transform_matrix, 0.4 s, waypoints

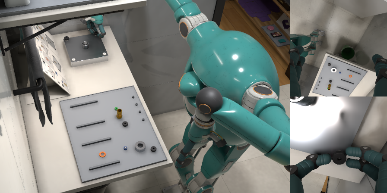R 311 -650 35, -1 0 -100, 27 -96 0, 24, tips 0 -21 129, 12 20 131, -12 20 130. L 339 320 319, -1 0 -100, 96 26 -1, 126, tips 0 75 145, 12 -74 147, -12 -74 147. Base. Camera 849 885 1350, -33 -59 -74, -90 42 6
right matrix: 0.961 0.275 -0.007 0.311 0.275 -0.961 -0.004 -0.650 -0.007 0.002 -1.000 0.035; gripper: 0.024; thumb: 0.000 -0.021 0.129; index: 0.012 0.020 0.131; middle: -0.012 0.020 0.130
left matrix: -0.264 0.964 -0.011 0.339 0.964 0.264 0.004 0.320 0.006 -0.010 -1.000 0.319; gripper: 0.126; thumb: 0.000 0.075 0.145; index: 0.012 -0.074 0.147; middle: -0.012 -0.074 0.147
base: 0.000 0.000 0.000

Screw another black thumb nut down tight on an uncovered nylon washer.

right matrix: 0.509 0.861 -0.008 0.309 0.861 -0.509 -0.006 -0.651 -0.009 -0.003 -1.000 0.036
